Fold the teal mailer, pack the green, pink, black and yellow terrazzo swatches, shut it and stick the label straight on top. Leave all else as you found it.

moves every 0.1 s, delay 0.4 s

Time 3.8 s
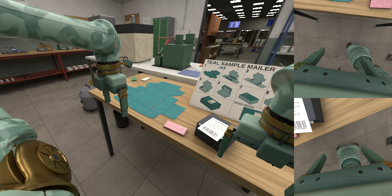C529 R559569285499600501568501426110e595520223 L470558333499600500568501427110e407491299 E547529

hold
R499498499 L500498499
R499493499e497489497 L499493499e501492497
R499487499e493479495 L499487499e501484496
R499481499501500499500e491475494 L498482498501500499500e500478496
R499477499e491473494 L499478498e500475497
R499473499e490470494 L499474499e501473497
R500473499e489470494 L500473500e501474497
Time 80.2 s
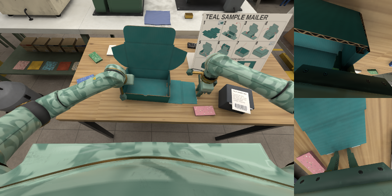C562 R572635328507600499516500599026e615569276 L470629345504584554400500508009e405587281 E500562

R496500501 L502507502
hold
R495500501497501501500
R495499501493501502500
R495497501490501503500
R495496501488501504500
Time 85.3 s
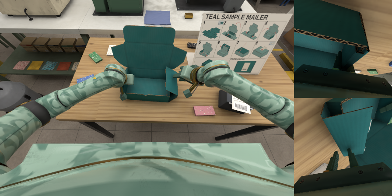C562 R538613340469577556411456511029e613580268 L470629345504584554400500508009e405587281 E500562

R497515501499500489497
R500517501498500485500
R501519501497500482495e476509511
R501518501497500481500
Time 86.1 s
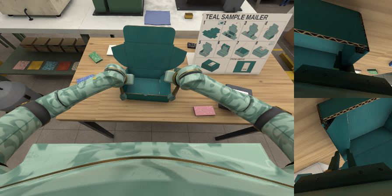C562 R529619341487579560403477509022e597588277 L470629345504584554400500508009e405587281 E500562

R504509501498500499493
R504505501498500500485
R503503501
hold
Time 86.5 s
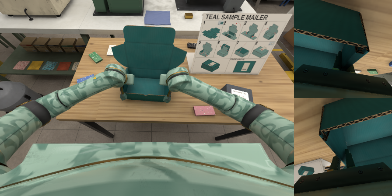C562 R530623341505581559400499510016e591590279 L470629346504584554400500508009e405587281 E500562

hold
hold
hold
hold
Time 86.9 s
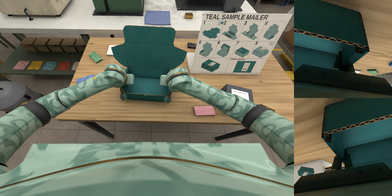C562 R530624341505581558400500509009e591590279 L470629345504584554400500508009e405587281 E500562

R500505501499500501508
R499509501
R500513501499500501508
R500517501
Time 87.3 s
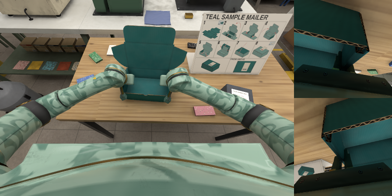C562 R530625341506582558400501509008e591590279 L470629345504584554400500508009e405587281 E500562

R499517500
R499516500
R499514501
hold
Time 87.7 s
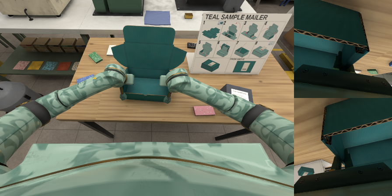C562 R530626341506581558400500509010e591590279 L470629346504584554400500508009e405587281 E500562

hold
R499511502502500501500
hold
hold
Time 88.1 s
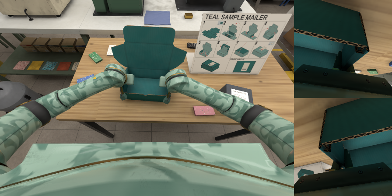C562 R530628341507583556400501510010e590590279 L470629346504584554400500508009e405587281 E500562

R499510502502499501508
hold
R499510502
R499513502
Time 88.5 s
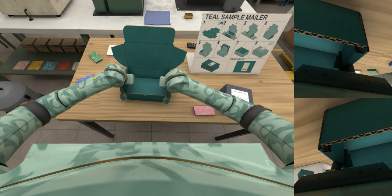C562 R530628341507583556401501510010e590591279 L470629346504584554400500508009e405587281 E500562

R499515502
hold
hold
hold
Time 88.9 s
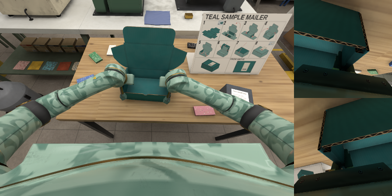C562 R530628341506583555401501510010e590591279 L470629346504584554400500508009e405587281 E500562

R499503502504500501490 L501501502
R500494502504500501516 L501497502505499499517
R499492502 L501496502
L500497501
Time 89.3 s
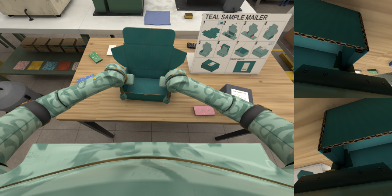C562 R530629341506584555400501510010e590591279 L470629346504584554400500508009e405587282 E500562

hold
R501499499 L499500500
R500495496 L499496497
R499489492 L499489492
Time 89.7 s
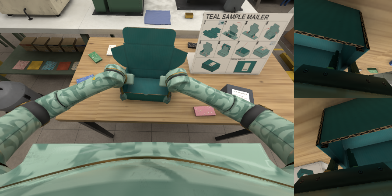C562 R530627341506582556400500510026e590590278 L470627345504583556400500508026e405587280 E500562

R499479485 L499480486
R499472479 L499473480
R501469477499504502500 L498470478499497499500
R503470478498509505505 L495470479497493496505
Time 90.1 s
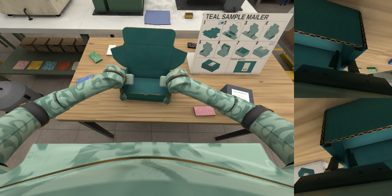C562 R530625339505582557400500510026e591590278 L470626344504582557400500507026e404587280 E500562

R509475480496519511500 L490475482495483491500
R515481483493530516505e491509494 L485480485492473486507e502505497
R518486485492537520500e512487510 L482485488490466483500
R520488486492540521507e536459524 L481487490489462481507
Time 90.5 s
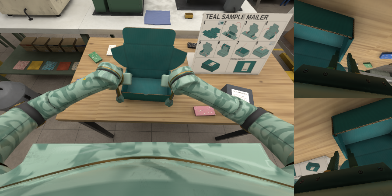C562 R530613331505582557401497514026e590591277 L469614336504582557400502504026e402586279 E500562

R521489487492542521500e546443526 L481488491489460481500
R521491488491544521514e540448516 L481489492489459481512
R518495491491545520500 L481493494490457482500
R515498495491546518515 L482497497490455484514
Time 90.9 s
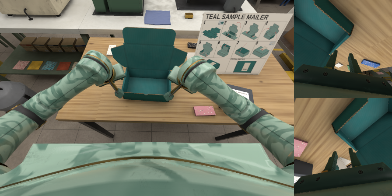C562 R536605324507588547420476556043e590592276 L463606330501588548410522462042e401587278 E500562

R513500497491546515500 L483500500490455487500e487481506
R512501499491547514509 L485501501489455488512e489483505
R510502500492547513500 L486501500490455488500e489484504
R508503501492547511500 L487501499491455490500e489485502
